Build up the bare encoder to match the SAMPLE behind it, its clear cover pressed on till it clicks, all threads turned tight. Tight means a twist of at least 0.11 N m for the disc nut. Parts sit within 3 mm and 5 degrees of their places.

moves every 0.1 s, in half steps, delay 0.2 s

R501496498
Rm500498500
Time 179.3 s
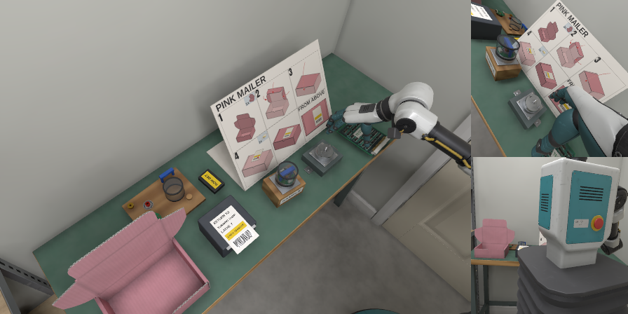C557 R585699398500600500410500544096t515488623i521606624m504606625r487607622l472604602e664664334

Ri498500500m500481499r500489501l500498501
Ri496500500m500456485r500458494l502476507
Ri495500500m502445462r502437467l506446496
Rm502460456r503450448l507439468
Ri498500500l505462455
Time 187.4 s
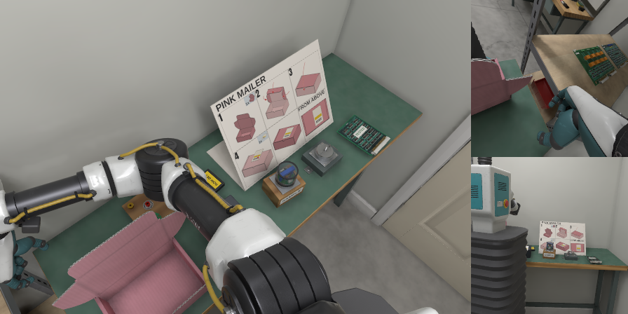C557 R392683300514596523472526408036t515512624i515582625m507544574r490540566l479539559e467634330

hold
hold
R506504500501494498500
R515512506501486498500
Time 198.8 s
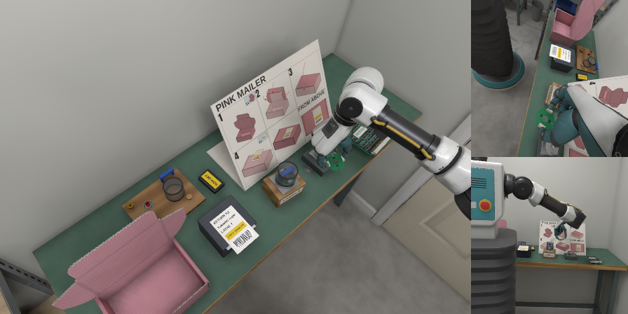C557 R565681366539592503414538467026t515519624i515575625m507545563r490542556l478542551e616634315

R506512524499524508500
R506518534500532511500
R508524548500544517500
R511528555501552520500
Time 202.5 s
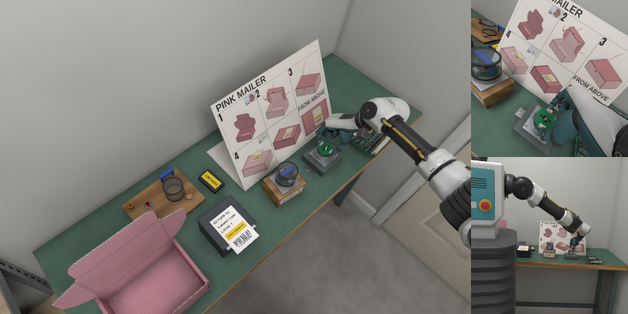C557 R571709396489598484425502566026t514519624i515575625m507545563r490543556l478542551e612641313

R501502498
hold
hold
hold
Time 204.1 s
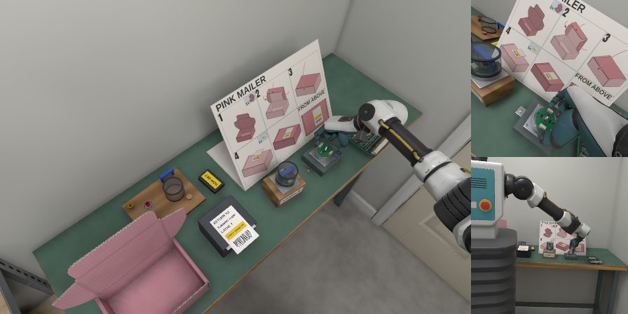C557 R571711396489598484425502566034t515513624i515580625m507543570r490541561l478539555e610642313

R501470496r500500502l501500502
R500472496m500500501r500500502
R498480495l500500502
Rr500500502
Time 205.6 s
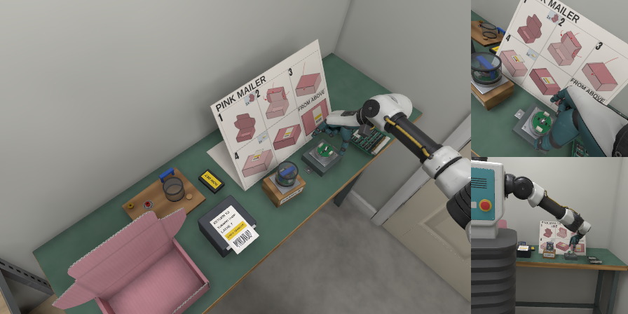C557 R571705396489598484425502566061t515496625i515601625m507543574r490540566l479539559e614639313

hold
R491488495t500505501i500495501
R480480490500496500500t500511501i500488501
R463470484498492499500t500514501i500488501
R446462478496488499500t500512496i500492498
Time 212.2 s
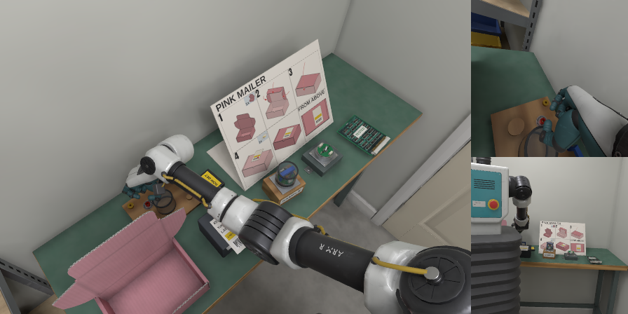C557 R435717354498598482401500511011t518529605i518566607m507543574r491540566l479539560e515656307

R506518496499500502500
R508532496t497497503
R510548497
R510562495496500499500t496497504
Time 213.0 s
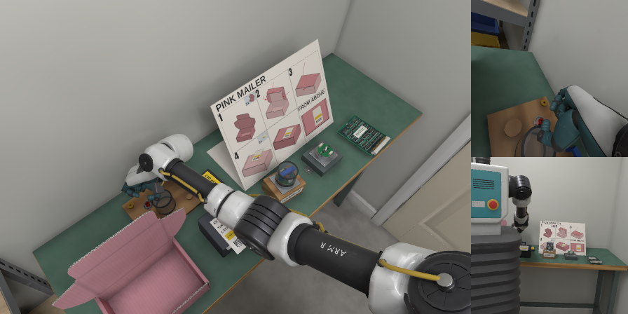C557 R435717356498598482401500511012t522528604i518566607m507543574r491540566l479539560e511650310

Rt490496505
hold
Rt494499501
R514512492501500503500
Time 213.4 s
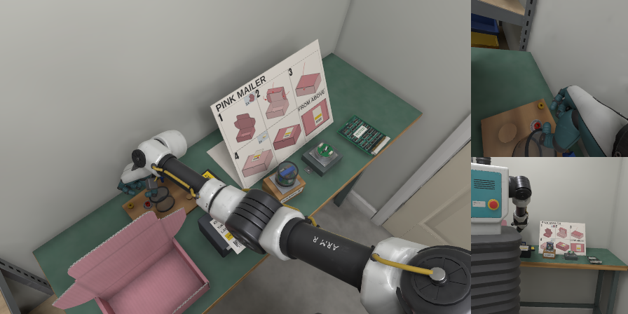C557 R432716357500598481401502511015t517525608i517567607m507543574r491540566l479539560e510649310

R510510495t498498500
R507508498
Rt499498500
Rt501499500
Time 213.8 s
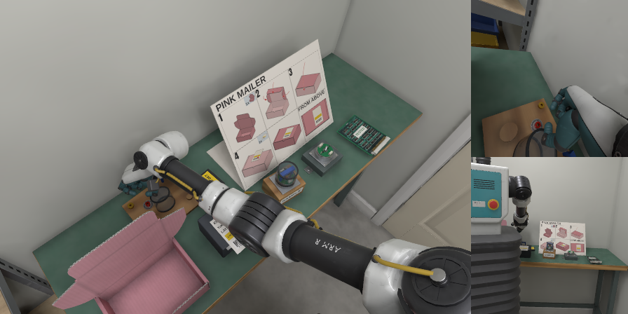C557 R433716356499598482401501512014t514527608i517567607m507543574r491540566l479539560e511650309

R508506496t502500499i500499500
R508504496
R506498496
R506492496t500501500
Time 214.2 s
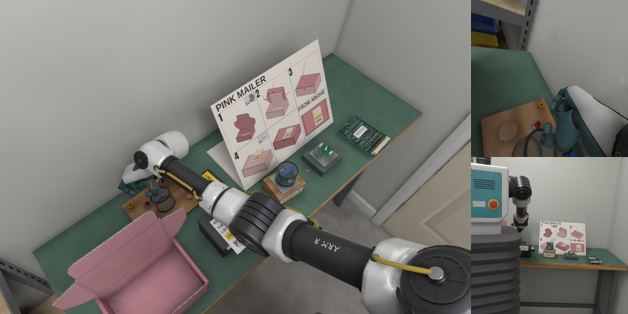C557 R433716357499598482401501512015t516526607i517567607m507543574r491540566l479539560e511651309

R506488496
R506484496
R504480495
R504480495
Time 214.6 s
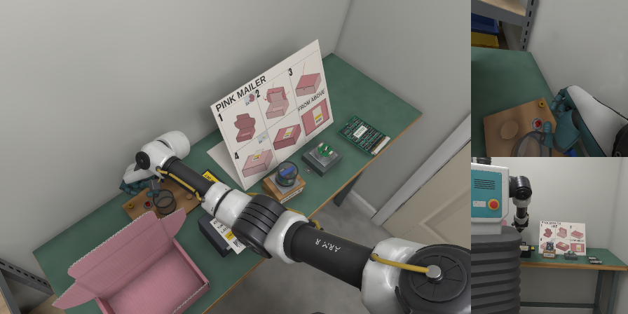C557 R433716356499598481401501511013t517527607i518566607m507543574r491540566l479539560e513652309

R504478495
R506476496
R506480496
R503484497
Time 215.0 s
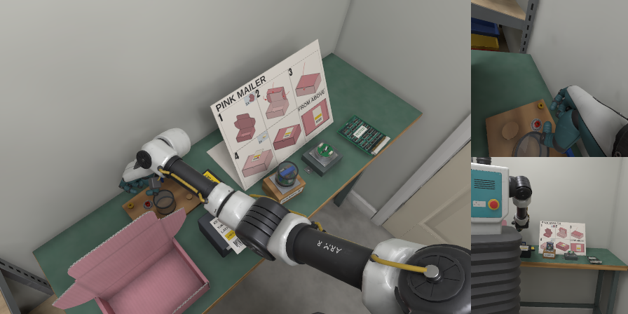C557 R434713356498598482401501512013t517527607i518566607m507543574r491540566l479539560e514654308

R501490496
hold
hold
hold
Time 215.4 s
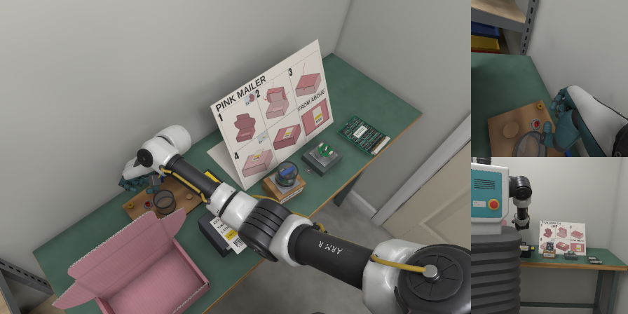C557 R435710356499598481401501512013t517527607i518566607m507543574r491540566l479539560e516655308

R503496499 B500500501
R508496501 B500500503
R513496505500502500500 B500500505
R517496506500504500500 B501499508
R522496510500504500500 B501499510
R525498514500506500500 B501499512
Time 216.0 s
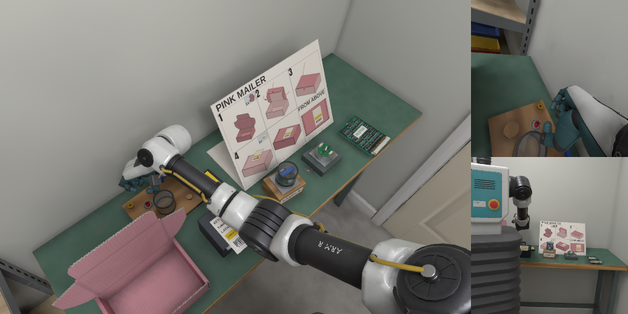C557 R435710356499598481401501511013t517527607i518566607m507543574r491540566l479539560e516656308

R530498517500506500500 B501499514
R532494516500506500500 B502499516
R538496518500506500500 B502499517
R539496521500508500500 B502499519
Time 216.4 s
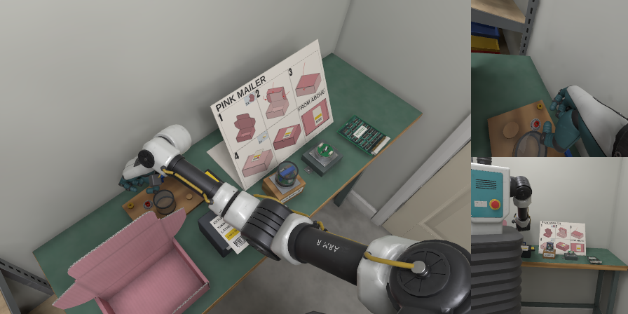C557 R435710356498598481401501512013t517527607i518566607m507543574r491540566l479539560e517658309

R543498522500510500500 B502499521
R545496523500510500500 B502499522
R548496526500508500500 B502499522
R548496526500508500500 B502499523
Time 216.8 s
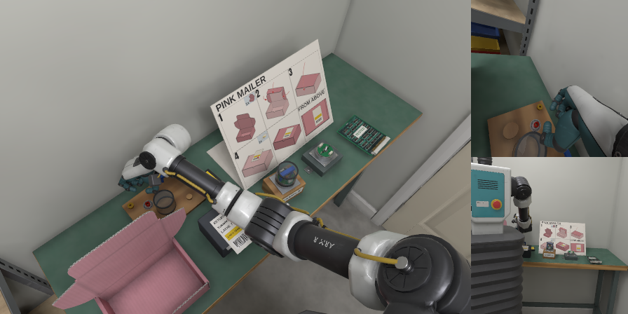C557 R434710356498598481401501511013t517527607i518566607m507543574r491540566l479539560e519661311

R550496527500510500500 B502499523
R548498526500510500500 B502499524
R550496527500510500500 B502498524
R548496526500510500500 B502498524
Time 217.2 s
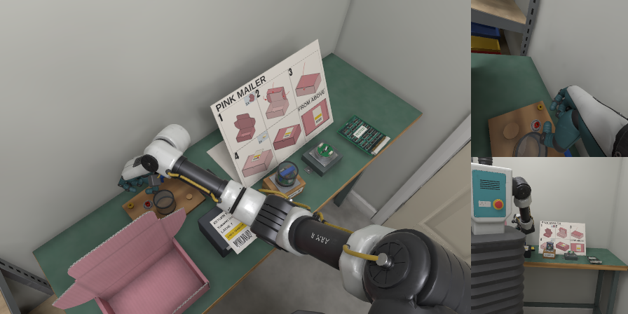C557 R434710355498598481401501511013t517527607i518566607m507543574r491540566l479539560e522663315

R550496527500510500500 B502499523
R546498526500510500500 B502499522
R545496523502508501500 B502499521
R541496522500508500500 B502499520
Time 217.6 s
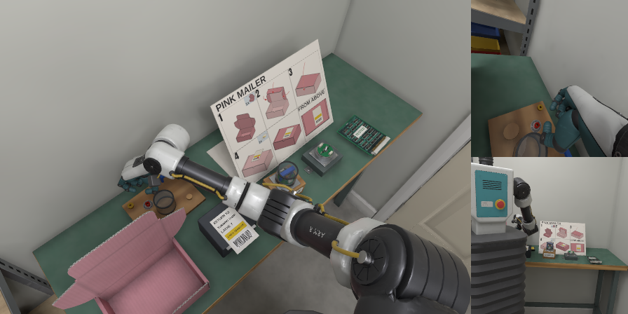C557 R434710355498598481401501511013t517527607i518566607m507543574r491540566l479539560e526664319

R539496521500508500500 B502499519
R535496520500508500500 B501499518
R534498519500506500500 B501499516
R529496515500504500500 B501499513
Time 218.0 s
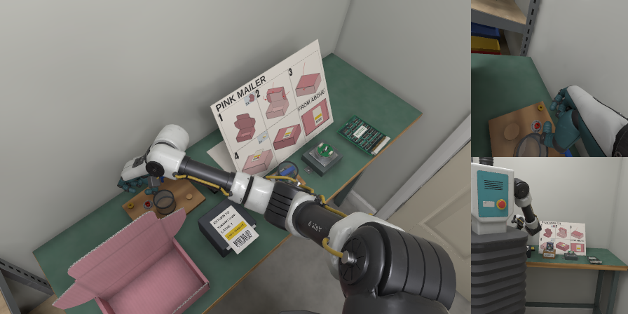C557 R434710355498598481401500511013t517527607i518566607m507543574r491540566l479539560e529663324

R526496512500504500500 B501499511
R519496511500504500500 B501499510
R514498507500504500500 B501500508
R509496503 B501500505
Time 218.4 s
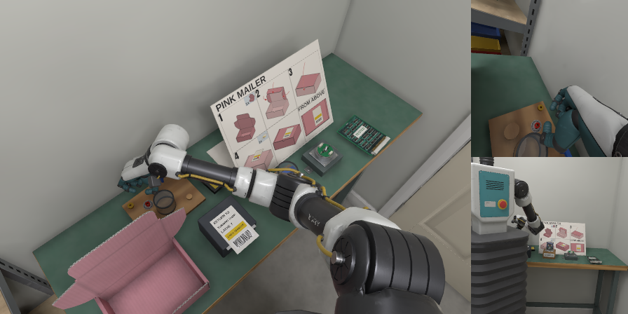C557 R434709355498598481401500511013t517527607i518566607m507543574r491540566l479539560e532661328

R506498500
R503496499
hold
hold
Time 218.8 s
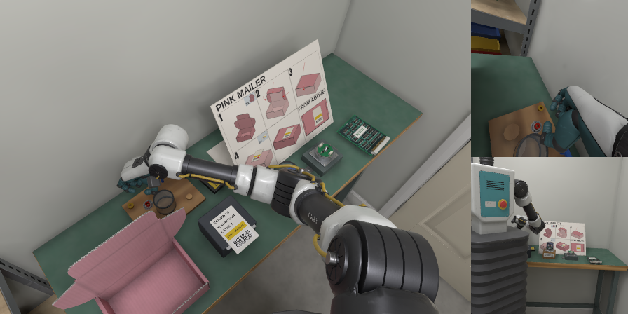C557 R434710355498598481401500511013t517527607i518566607m507543574r491540566l479539560e532660330

hold
R501496496502494501500
R502496494506488500500
R501496492510478502500
R502496490512468502500
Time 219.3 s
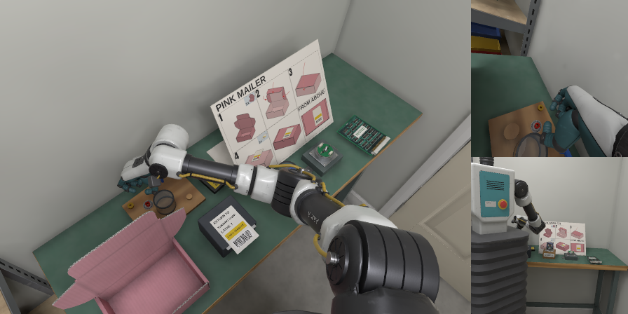C557 R434710355499598482400500509013t517527607i518566607m507543574r491540566l479539560e532660330

R501496492518456504500
R498498495521448506500
R494500498523442507500
R491502501522440508500
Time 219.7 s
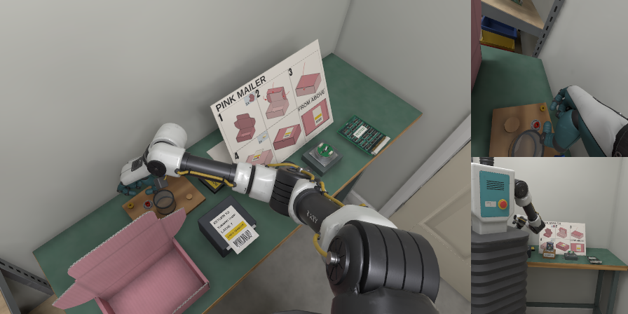C557 R434709354500600490401498488013t517527607i518566607m507543574r491540566l479539560e531660330

R491504501522438510500
R491508501520438510500
R499514497516440508500
R504520495512442509500
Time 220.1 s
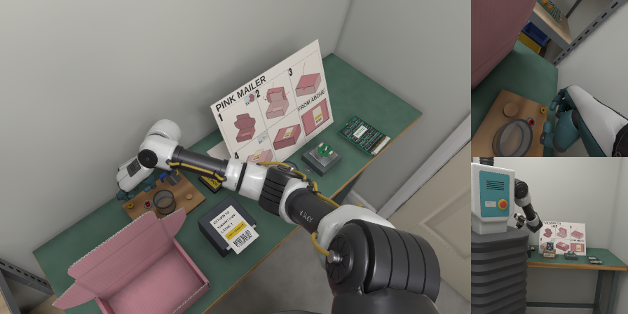C557 R433710355496600504412498453013t517527607i518566607m507543574r491540566l479539560e525659330

R511522493508450507500
R514520492505458504500
R515514493503470503500
R513510494499480502500
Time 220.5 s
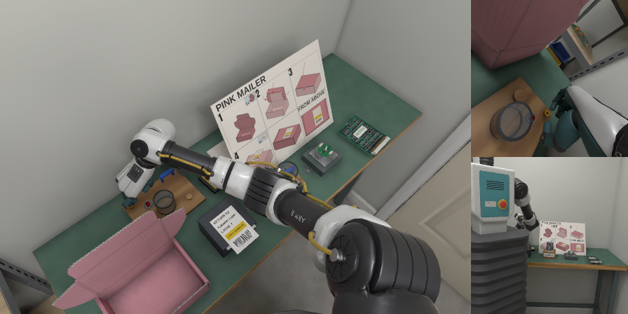C557 R432715355485598510442500419013t517527607i518566607m507543574r491540566l479539560e517657329

R510504495500490500500
hold
hold
hold
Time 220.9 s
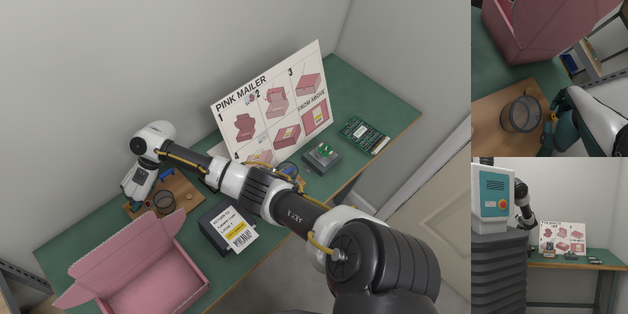C557 R434718354482598508456499410013t517527607i518566607m507543574r491540566l479539560e515657328

R501502498
R503510499
R503520499
R501528498501500498500
R501528498
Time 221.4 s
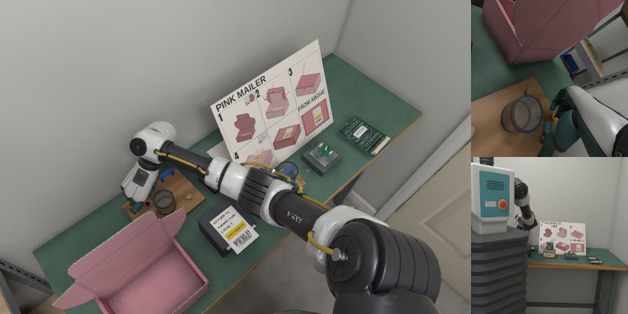C557 R435719354483598508456500410013t517527607i518566607m507543574r491540566l479539560e514657328

R501522498
R503514499
R501508498
hold
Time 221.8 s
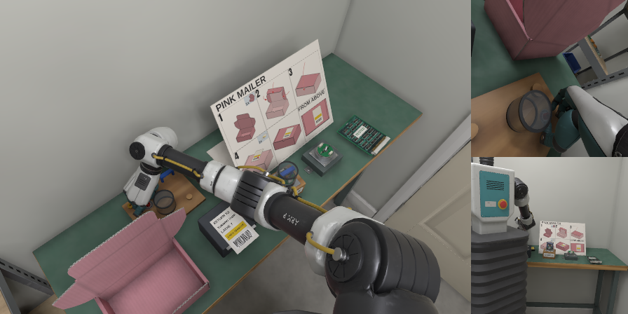C557 R435725354484598508456500410013t517527607i518566607m507543574r491540566l479539560e511657326

hold
hold
R503496497
Rt501505500i501495501
hold
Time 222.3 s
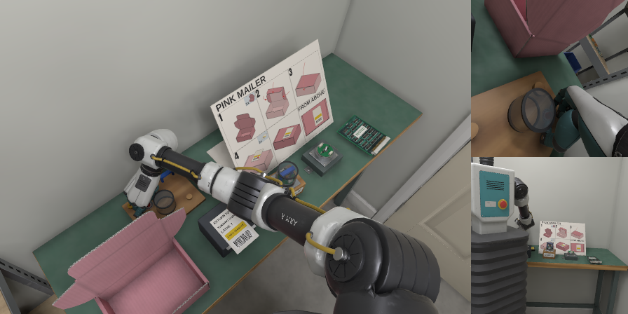C557 R434727354484598508456500410013t517527607i518566607m507543574r491540566l479539560e509657326

Ri500495500
Rt500500499i500499499
Ri500497498m500500499l500500499
Rt500502498i501495498m500500497r500500497l500500497
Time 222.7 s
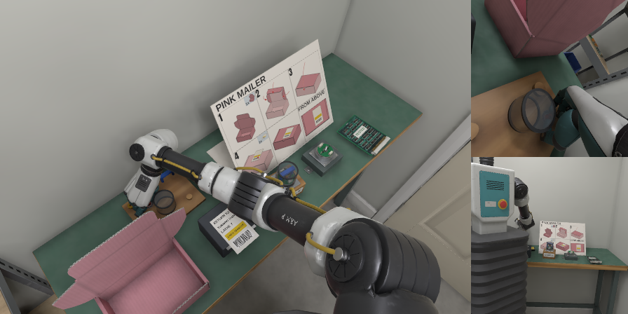C557 R435727354483598508456500410007t518531607i518562608m507543574r491540566l479539560e510657326

Rt500503499m500500497
Rt500503501i500497501m499500501r499500501l500500501
Rt500499501i499501501
Rt500501500i500499500m500500501r500500501l500500501
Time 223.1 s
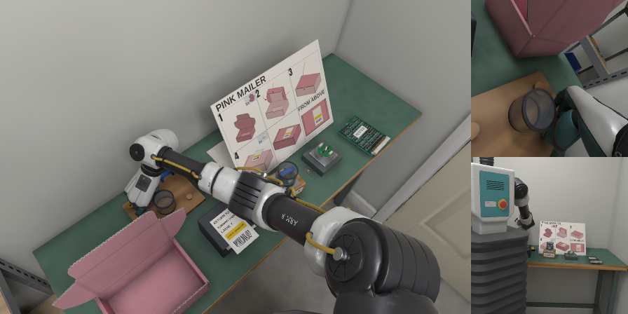C557 R435727354484598508456500410004t517532605i519558606m507543572r491540564l479539557e510657326

Rt501504498i501497498m500500497r500500497l500500497
R503492499l501500497
R501486498t501504498i501496498m500500497r500500497
R501476498t500504499m500500497r500500497l501501498
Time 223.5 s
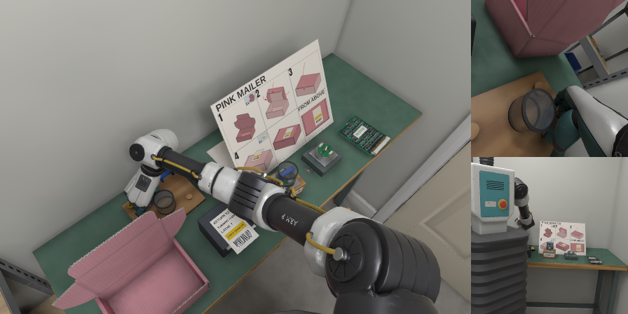C557 R435727354484598508456500410002t518533606i519558607m506543571r490540564l479539557e510657326

R503468499m500500497l500500498
R507456498500498500500i500495498m500500497r500500497l500500498
R513446499501496498500m500500497r500501497l500500498
R528438500502492494500
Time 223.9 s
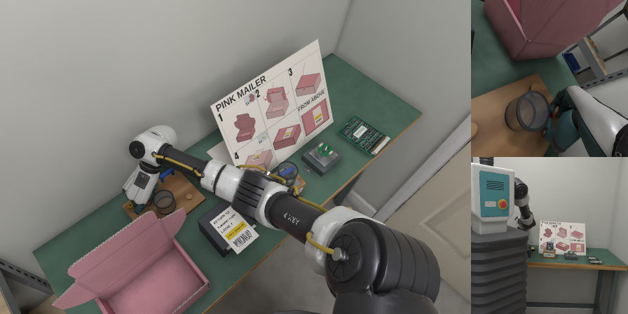C557 R435722355484598509456500410002t518534606i519558607m506543568r490540560l479540555e512657327

R543434499502486490500m500501497r500501498l500501498
R560434499501482485500
R571434499502478484500
R580436498502474484500m500501499r500501499l500501499
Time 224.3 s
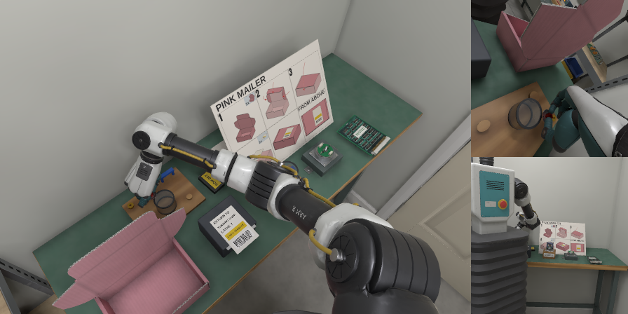C557 R441710355488599509462504407002t518534606i518558608m506544564r490541558l478541552e519655331

R584436493499470485500
R583438490497468484500
R578442491495470485500r499501499
R567448491492474488500
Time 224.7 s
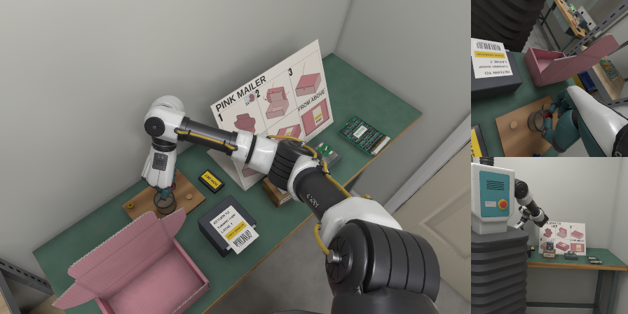C557 R458698354497600509481508402003t518534606i518558608m506545563r490542557l478542551e530649340

R552458492493478491500
R537468492494484493500
R524478494495490496500
R512486496497494497500
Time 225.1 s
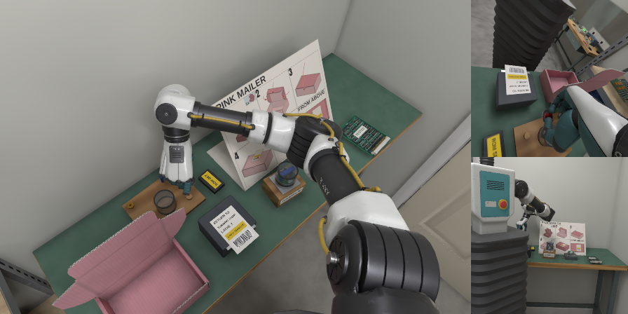C557 R470689353503600505500505400003t518534606i518558608m506545563r490542556l478542551e539638348

hold
hold
hold
hold
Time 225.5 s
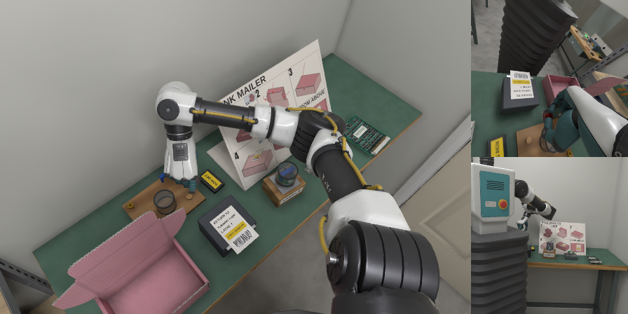C557 R473687353505600503504503400003t518534606i518558608m506545563r490542556l478542551e540635349

hold
R500498496
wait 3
B499499497
B495494487
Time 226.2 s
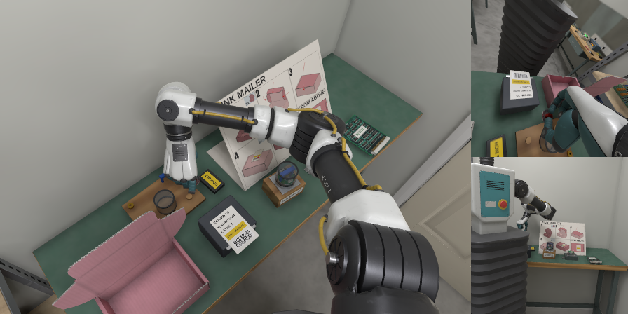C557 R473687352505600503503503400003t518534606i518558608m506545563r490542556l478542551e540636349

B489488474
B483482461
B478478450
R506496500499500502500 B474475442
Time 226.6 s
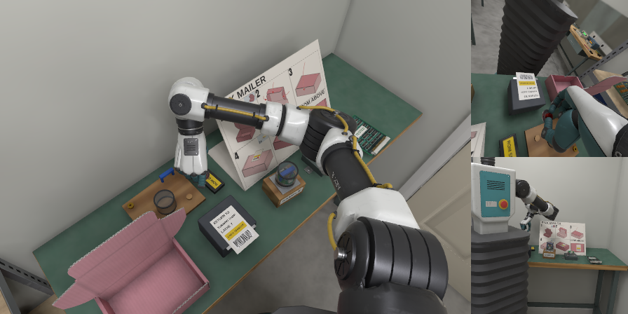C557 R482687358505600503498503400003t518534606i518558608m506545563r490542556l478542551e547636351

B473474440
B474475441
B476477445
B480480452
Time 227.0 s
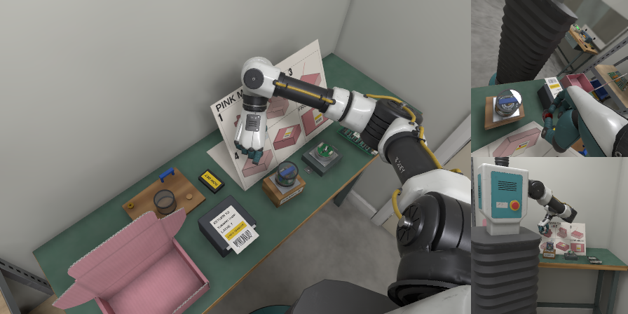C557 R514687373505600502483503401003t518534606i518558608m506545563r490542556l478542551e580635356

B485484464
B490490477
B495496490
R494498498
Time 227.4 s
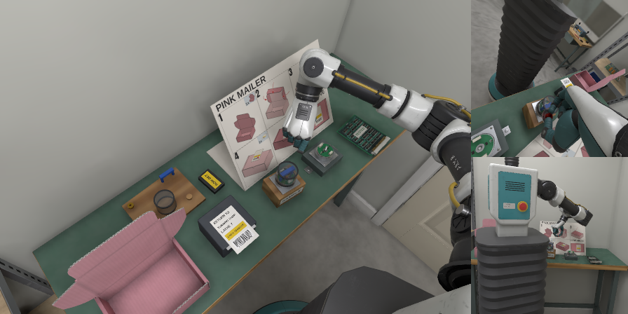C557 R545687381505600501469503405003t518534606i518558608m506545563r490542556l478542551e607636355

hold
hold
hold
hold
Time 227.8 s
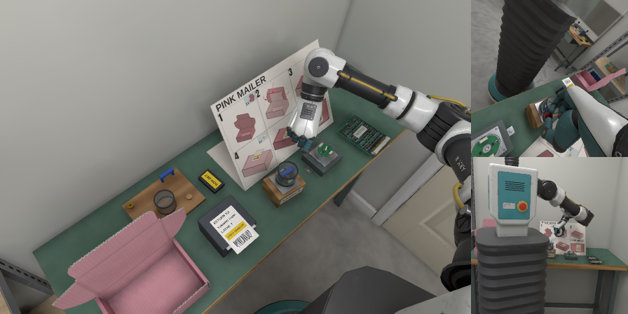C557 R548687381505600501468503405003t518534606i518558608m506545563r490542556l478542551e611636355

hold
hold
hold
R506502502499498502500
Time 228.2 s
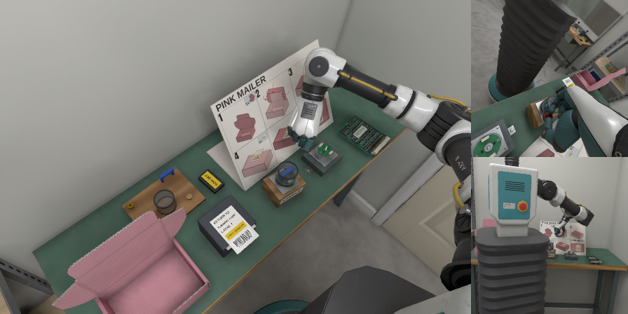C557 R549687382505600501468503405003t518534606i518558608m506545563r490542556l478542551e611636355

R514510509500496504500
R527522519500492506500
R540532525500488511500
R552544532501484515500
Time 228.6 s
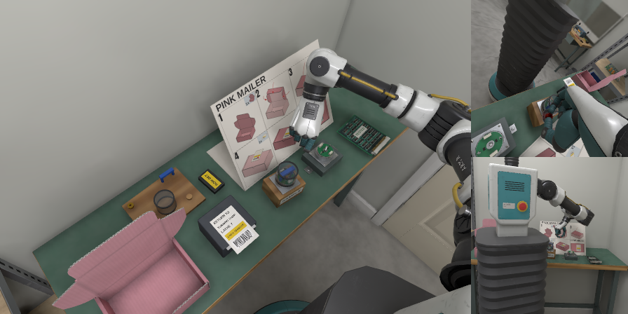C557 R550688383504600501469502405003t518534606i518558608m506545563r490542556l478542551e611635355

R561550536502482518500
R562552534504484518500
R557548530504486517500
R545542521503490514500
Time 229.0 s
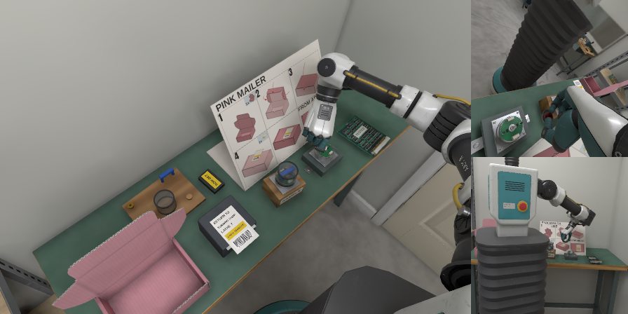C557 R561698391492600501480499402003t518534606i518558608m506545563r490542556l478542551e613635354

R531534514503492510500
R517522506502496505500
R506512500
R501504498
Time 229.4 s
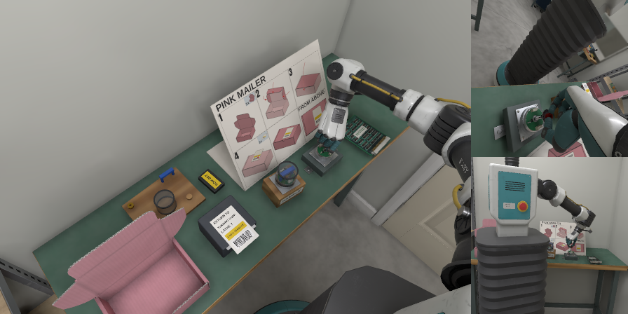C557 R569707396482598502487500401003t518534606i518558608m506545563r490542556l478542551e614636353

R499500497
hold
hold
hold
